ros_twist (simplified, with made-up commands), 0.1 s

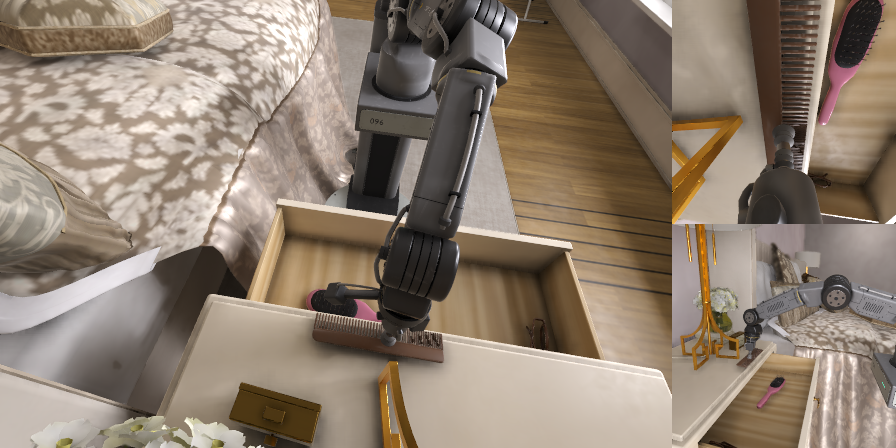R 727 11 845, 12 0 -99, -97 -23 -12, 0. Camera 903 -71 1357, -60 -5 -80, -15 99 5

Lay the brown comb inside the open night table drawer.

twist: {linear: {x: -0.193, y: 0.015, z: 0.047}, angular: {x: 0.01, y: 0.04, z: 0.00}}
gripper: {position: 0.000}
